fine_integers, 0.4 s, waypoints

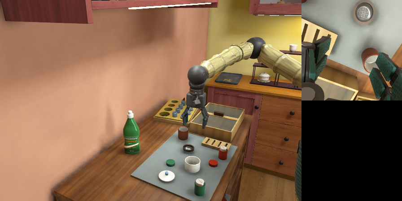R 626 -22 870, -1 3 -100, 98 18 -1, 79. Camera 224 939 1408, 52 -77 -38, -83 -55 -2
62558,-2241,87049,-19983,-23894,-219,7863

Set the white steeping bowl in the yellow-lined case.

56762,11461,86855,-20085,-23985,71,7862
